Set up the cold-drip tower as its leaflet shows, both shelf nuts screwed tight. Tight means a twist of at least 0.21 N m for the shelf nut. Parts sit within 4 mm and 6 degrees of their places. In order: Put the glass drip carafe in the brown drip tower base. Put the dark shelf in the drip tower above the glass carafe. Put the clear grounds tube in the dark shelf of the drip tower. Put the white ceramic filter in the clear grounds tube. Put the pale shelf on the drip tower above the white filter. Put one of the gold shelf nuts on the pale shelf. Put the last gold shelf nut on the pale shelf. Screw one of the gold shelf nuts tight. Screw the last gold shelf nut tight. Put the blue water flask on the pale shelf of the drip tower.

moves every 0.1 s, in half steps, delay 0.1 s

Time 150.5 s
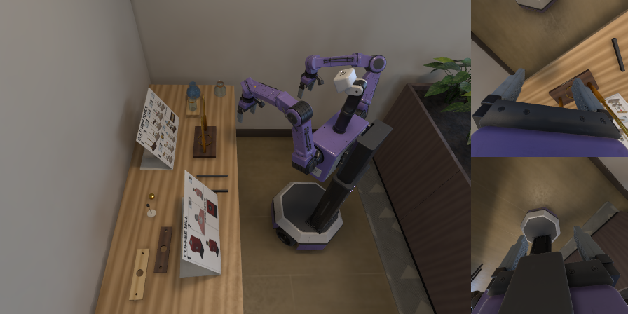C553 R618787588500600500570500571094e702728585 L527789536500600500430500429094e580718473

hold
R500498500 L500498500
R500490500e500490500 L500490500e500490500
R500478500e500478500 L500480500e500478500
R500466500e500466500 L500466500e500466500
R500458500e500458500 L501456499e500458500
R500448500e500452497 L500446500e501452499
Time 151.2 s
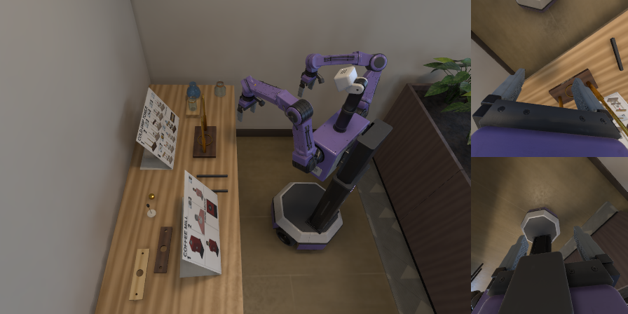C553 R618784588500600500570500571094e702725585 L527787536500600500430500429094e580715473

R500440500e500448497 L500440500e501450499
R500440500e500448497 L500442500e501450499
R501446499e500450497 L500446500e500450500
R501450499e500450500 L500450500e500450500
R500450500e500450500 L500450500e500450500
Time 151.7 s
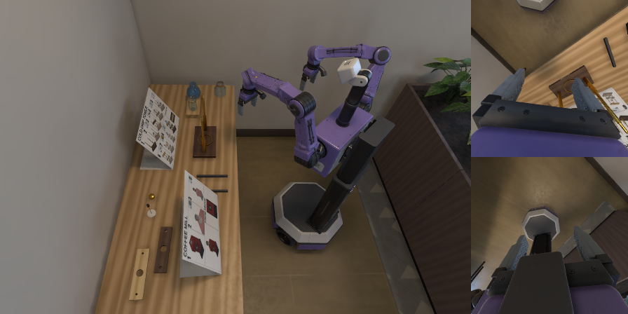C553 R618771588500600500570500571094e702714584 L527774536500600500430500429094e580704472

R500452500e500450500 L500452500e500450500
R500450500e500450500 L500450500e500450500
R500452500e500450500 L500452500e500450500
R500448500e500450500 L500450500e500450500
R500452500e500450500 L500452500e500450500
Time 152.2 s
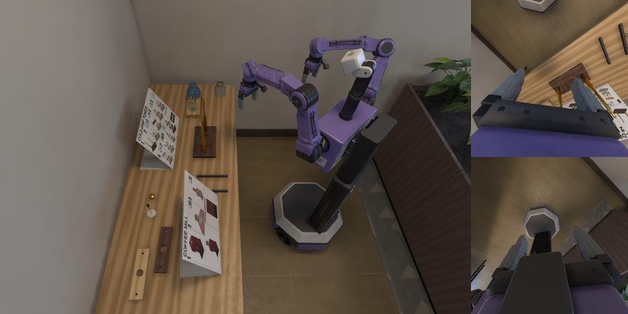C553 R618760588500600500570500571094e702703584 L527763536500600500430500429094e580693473

R500450500e500450500 L500450500e500450500
R500452500e500450500 L500452500e500450500
R500450500e500450500 L500450500e500450500
R500450500e500450500 L500450500e500450500
R500450500e500450500 L500450500e500450500
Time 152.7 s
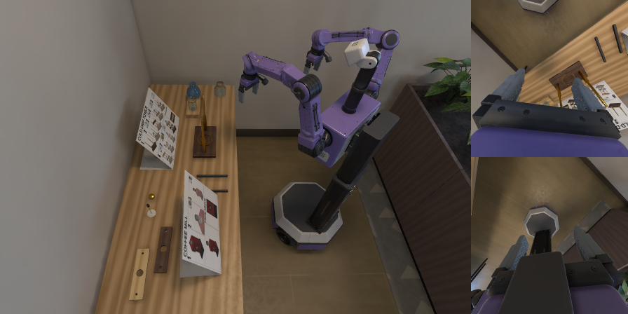C553 R618750588500600500570500571094e702692584 L527753536500600500430500429094e580682473

R500450500e500450500 L501448499e501450499
R500452500e501452501 L501450499e500450500
R501450499e500450500 L500450500e500450500
R501450499e501450501 L500452500e500450500
R500450500e500450500 L500450500e500450500
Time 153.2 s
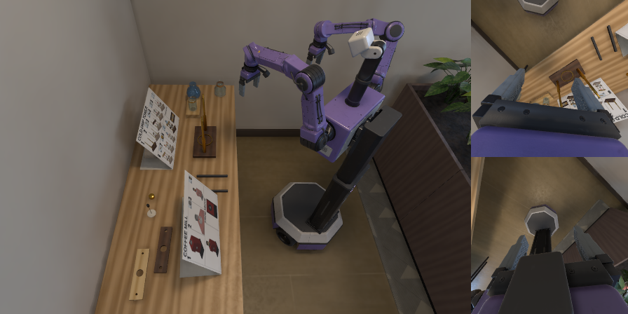C553 R618739588500600500570500571094e702681584 L527741536500600500430500429094e580671472

R500454500e499452501 L500454500e500450500
R500462500e499454504 L500460500e499452501
R500472500e500462506 L500472500e499460501
R500484500
hold
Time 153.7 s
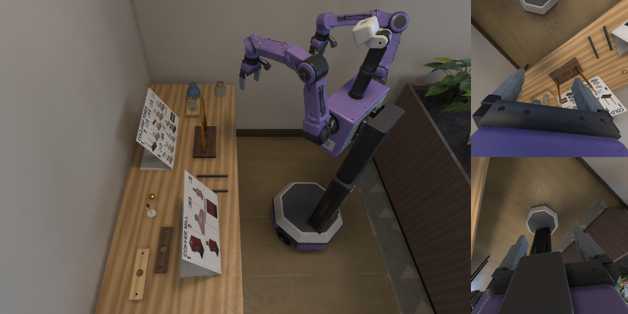C553 R618729588500600500570500571094e702670585 L527731536500600500430500429094e580660473

hold
hold
hold
B500500501
B500500505
B500500513
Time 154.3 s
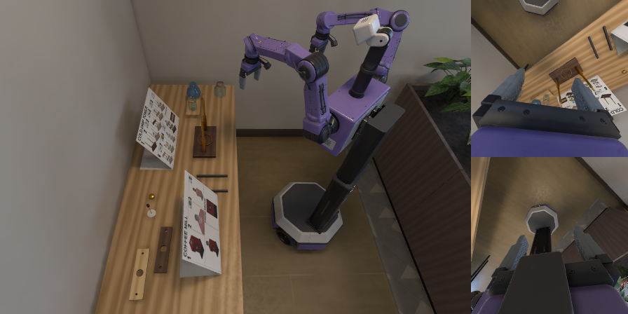C553 R618727588500600500570500571094e702669585 L527730536500600500430500429094e580659473

B500500522
R497500497 L497500497 B500500531
B500500539
L498500496 B500500547
B500500553
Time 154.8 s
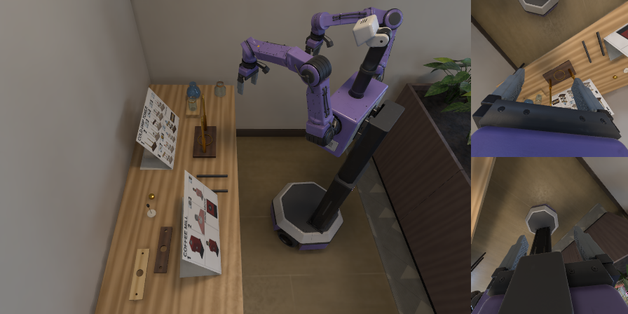C553 R609727584500600500564500577094e693669588 L524730525500600500436500423094e582659466

L500498497 B500500560
B500500566
R499498499 B500500571
L500500497 B500500575
B500500579
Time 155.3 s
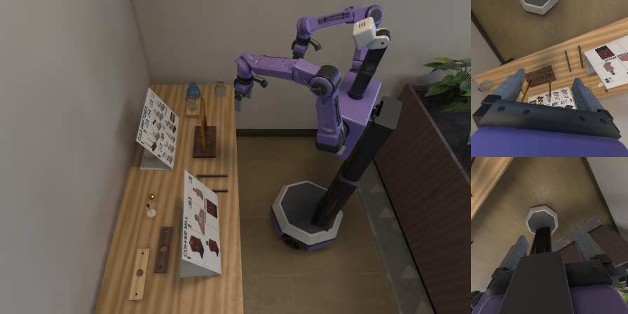C553 R589727572500600500545500589094e670669594 L519730495500600500455500411094e588659450

B500500583
B500500585
B500500586
B500500586
B500500586
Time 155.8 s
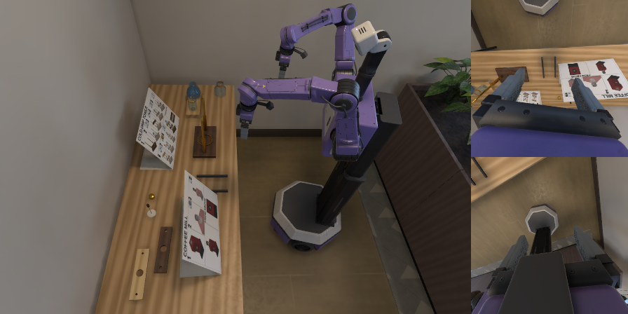C553 R567727548500600500517500599094e638669594 L523730454500600500483500401094e603659432

B500500585
B500500583
B500500580
B500500576
B500500571
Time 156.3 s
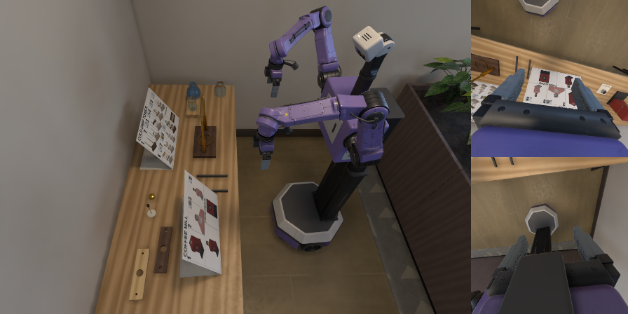C553 R553727519500600500486500599094e607669584 L539730416500600500514500401094e622659419

B500500565
B500500559
B500500553
B500500546
L499500501 B500500539
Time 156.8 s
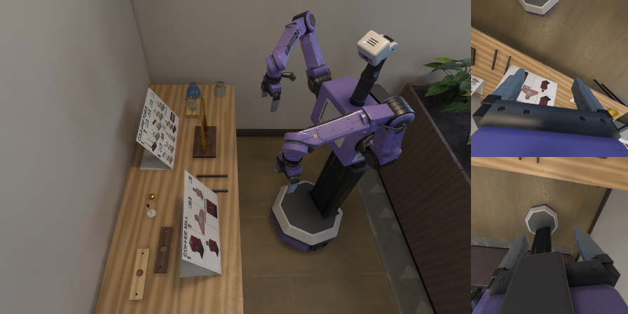C553 R549727497500600500465500594094e586669570 L557730393500600500535500406094e638659414

R500500503 B500500530
B500500522
L499498504 B500500513
R500500503
B506500494
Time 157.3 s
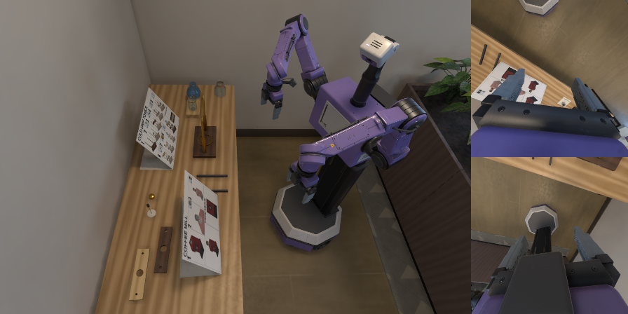C553 R549727484500600500454500589094e578669563 L569730382500600500546500411094e646659412

L499500501 B515500483
B525499471
R490504499 B534499461
L489504500 B543498451
B551497443
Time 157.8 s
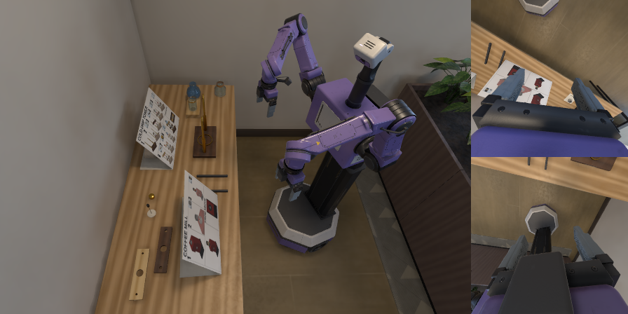C553 R541727488500600500461500592094e575669565 L554730385499600500539500408094e632659409

B557497435
B563496430
R497502503 L496500502 B567495424
B570495421
B572495421
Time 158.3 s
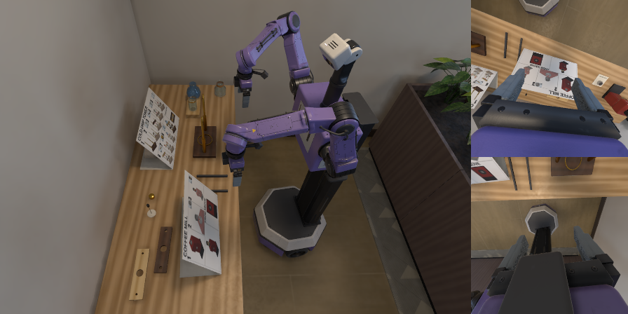C553 R516727505500600500484500599094e568669571 L503730402500600500516500401094e585659407

R499500504 B572495421
B570495421
B566495425
B562496430
B556496438
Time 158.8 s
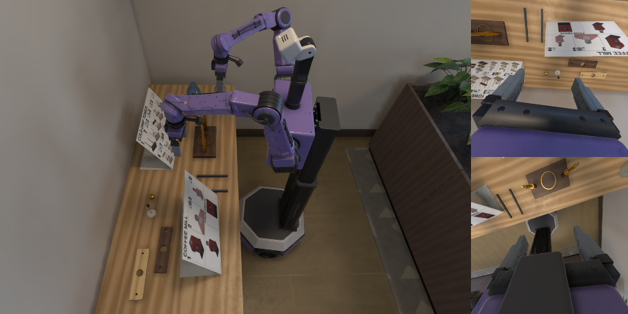C553 R493727529500600500510500599094e560669581 L454730433500600500490500401094e530659418

B550497446
B542498454
L506498497 B533498465
R504498496 B522499474
B512499487
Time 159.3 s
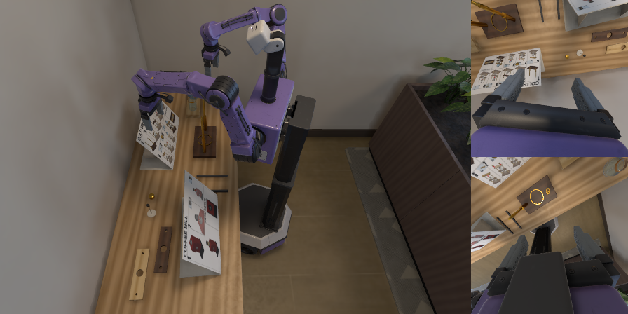C553 R479728554500600500532500595094e557669588 L420730468500600500468500405094e496659434

R505496494 L507496493
hold
hold
hold
hold
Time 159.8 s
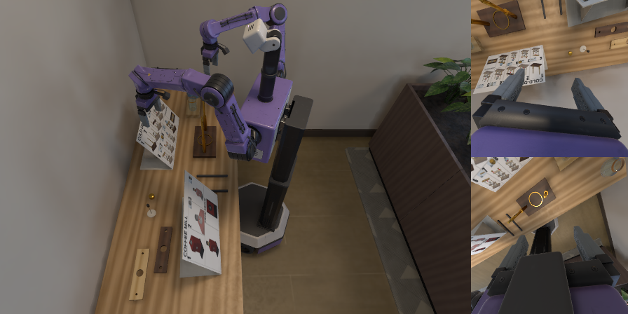C553 R478727556500600500533500594094e556669589 L418730471500600500467500406094e492659436

hold
hold
hold
hold
hold
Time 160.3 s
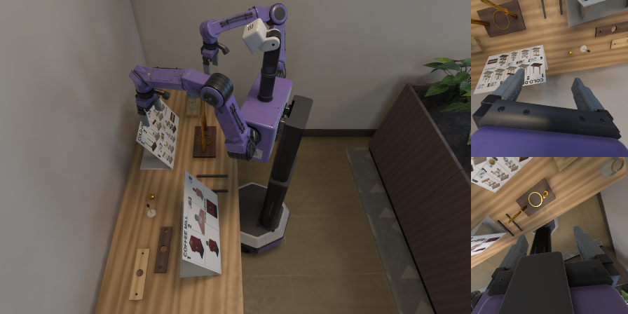C553 R478727556500600500534500594094e556669589 L418730472500600500466500406094e492659436

hold
R500508511500500500480e498512517 B500500500
R502520521e495530537
R503540544e494558565
R505558565e495584581
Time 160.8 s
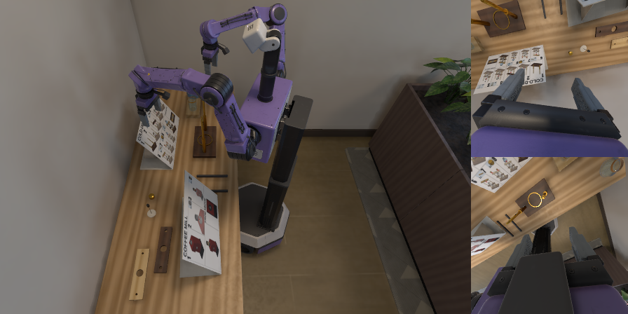C553 R479729558500600500534500594074e556671591 L418730471500600500466500406094e492659436

R505574585e500606591
R504584595e508616585
R506586599e518608569
R506588599
R507588597
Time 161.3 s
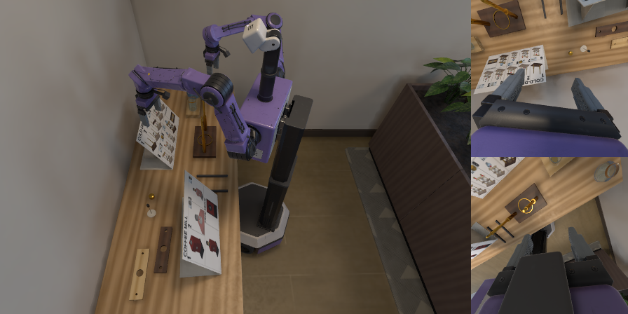C553 R479742573500600499534501594074e556693609 L418730472500600500466500406094e492659436

R507588597
R506588599
R506588599
R506588599
R506588599
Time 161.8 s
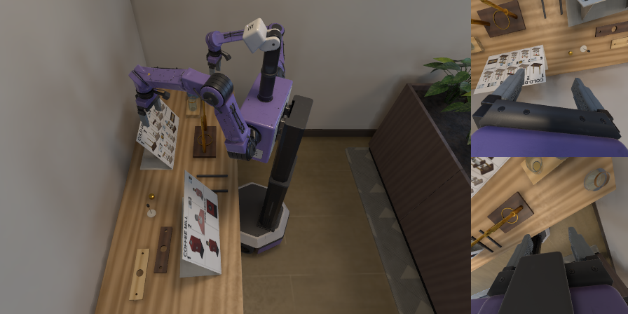C553 R481762595500600499534501594074e563709616 L418730472500600500466500406094e492659436

R506588599
R507588600
R507588600
R507588600
R504586600
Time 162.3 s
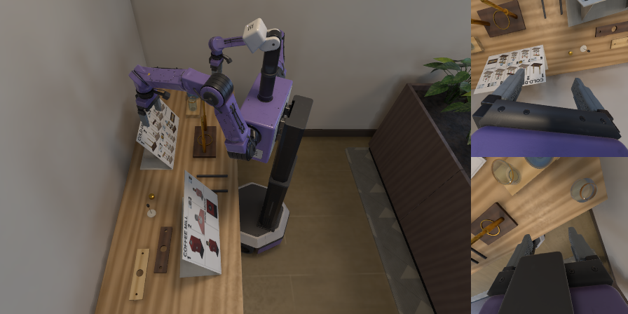C553 R483784619501600499534501594074e566718617 L418730472500600500466500406094e492659436

R504586600
R504586600
R504586597
R503580593e449516502
R503572585
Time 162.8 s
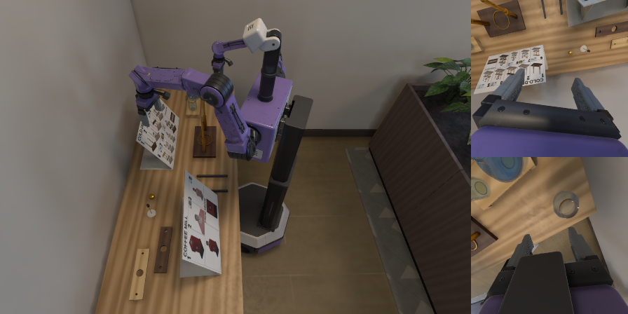C553 R485802639501600499534501594074e559719618 L418730472500600500466500406094e492659436

R502554565
R500536544
R498516523
hold
hold
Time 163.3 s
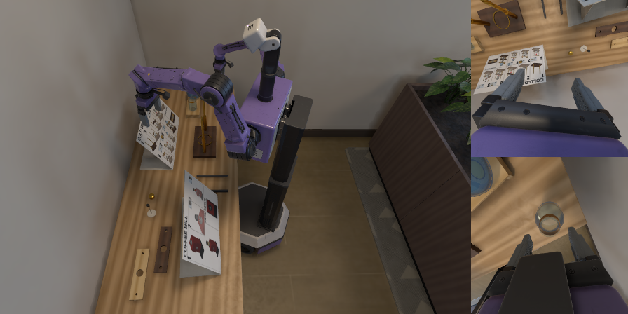C553 R486816655501600499534500594074e550722617 L418730472500600500466500406094e492659436

hold
hold
R500510500
R500520500
R500536500
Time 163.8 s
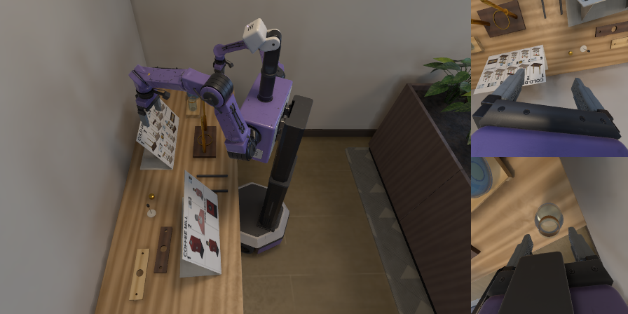C553 R485817655500600500534500594074e550722617 L418730472500600500466500406094e492659436

R499548499
R500554500
R500550500
R500536500
R501522499
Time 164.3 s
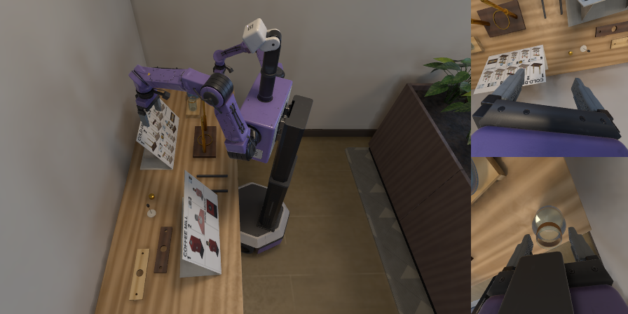C553 R485827655500600500534500594074e545726617 L418730472500600500466500406094e492659436

R501512499
R499506499
R499504499
hold
hold
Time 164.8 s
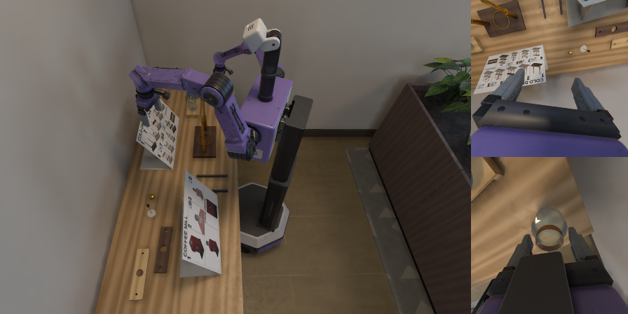C553 R485829655500600500534500594074e543727617 L418730472500600500466500406094e492659436

R500500500500500500464
hold
hold
hold
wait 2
R500486500 L500510492500504500486
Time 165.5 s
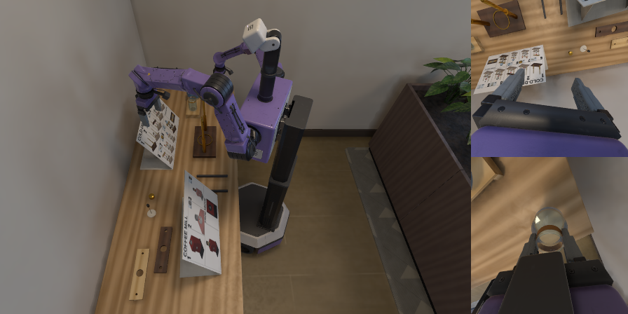C553 R485830655500600500534500594048e543727617 L418730472500600500466500406094e492659436

R500472500 L497522480500508500500
R499446499 L496546461500514500500
R497426494 L493566441500520500500
R490402488e540470504 L493586425500526500500
R478388477 L493594417500530500500
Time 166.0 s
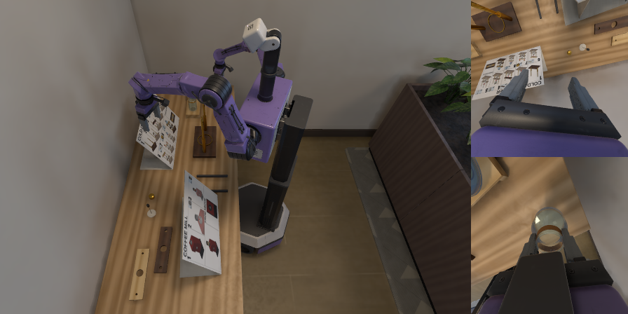C553 R485822655500600500534500594048e547724617 L417737466500600500459500409080e491659433

R463386463 L497598412500530500500
R449392449 L499598411500532500500
R436408434 L502598411500532500500
R427420423 L503598409500532500500
R421438412e453466486 L504596408499530501500
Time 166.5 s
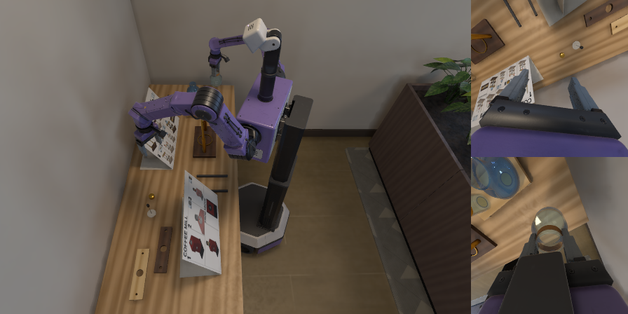C553 R477799646500600500534500594048e550716617 L416759447501600500439501421080e484663421

R419450405e447470483 L507596408499530501500
R421466401 L509596409499532501500
R420476398 L509594409500532500500
R422484393 L510596408500532500500
R423490392e430480467 L511594406500530500500
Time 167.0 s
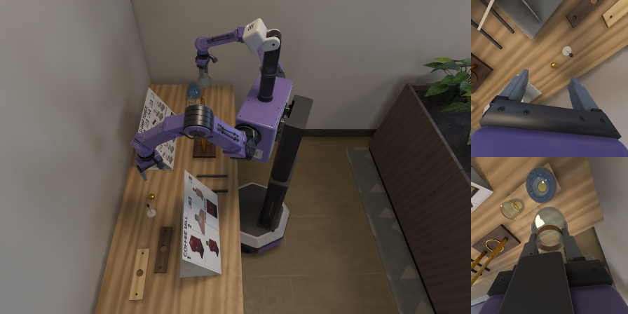C553 R461789628500600500534500594048e538708613 L417778429500600500423500436080e477670408

R429496389e430486464 L511594406499530501500
R433502387e431492463 L514592406499530501500
R438510384 L514592406499532501500
R443514383 L515592405500532500500
R451520380 L515592405499530501500e494572434
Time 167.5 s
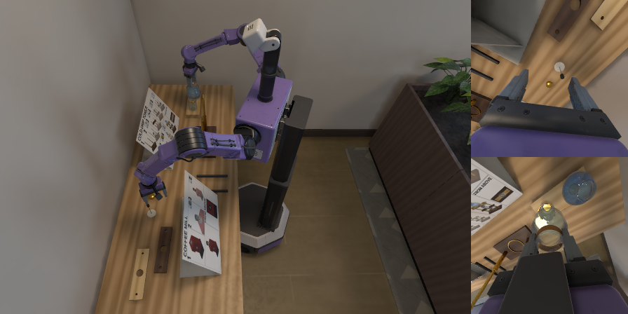C553 R443788601500600500534500594048e522705604 L420802406501600500409501459080e472682394

R458522378 L515594405499530501500e499576434
R469528375 L518592405499530501500e505578436
R481530375 L520590406500532500500e509580440
R498538377 L518584410499530501500e515578446
R515540379 L516576419499526501500e517574453
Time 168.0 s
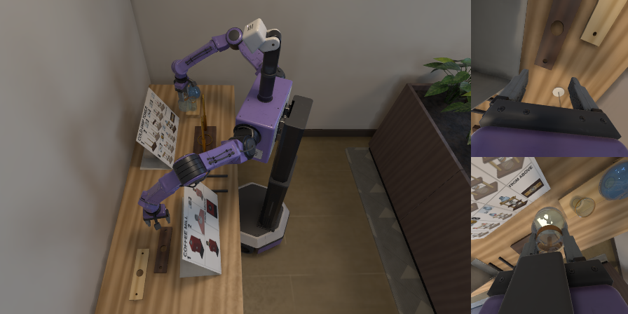C553 R434794574500600500534500594048e508704593 L424823385501600500402501483080e472699379

R536542386 L512558437499518501500
R555542392e482492472 L509538459499512501500
R575542406e492488482 L505518477499506501500
R591540421e498482484
R604538439e504476490
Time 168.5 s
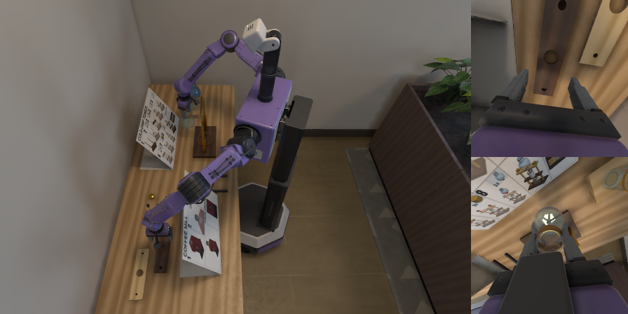C553 R442804548500600501534500594048e502703585 L426835373500600500400500497080e475712372

R607536450e505476491
R595532466e505482494
R576532478
R545530490
R523528496
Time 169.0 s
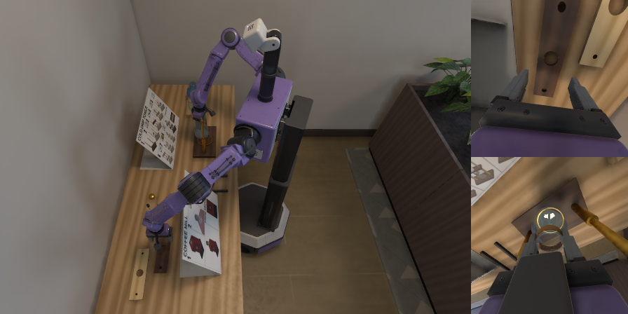C553 R462811538499600500534500594048e503698583 L426835372500600500400500497080e475712372

R507518498
hold
hold
hold
R501510501
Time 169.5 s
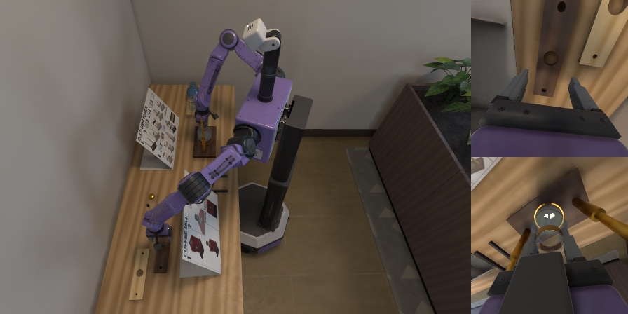C553 R466816537500600500534500594048e501699581 L426835372500600500400500497080e475712372

R500520500
R500528500
R500528500
R500524500e492520500
R501520499
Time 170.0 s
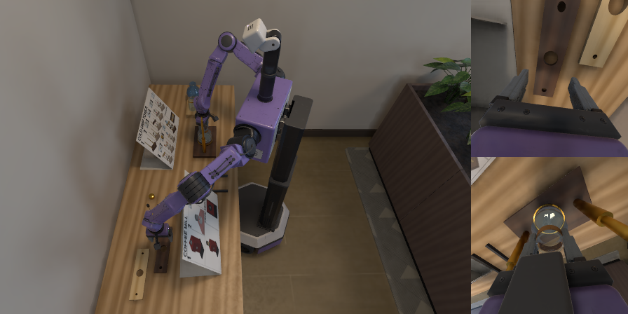C553 R466821537500600500534500594048e500702580 L426835372500600500400500497080e475712372

R501516499
R500512500
R500510500
R500508500
R501506501
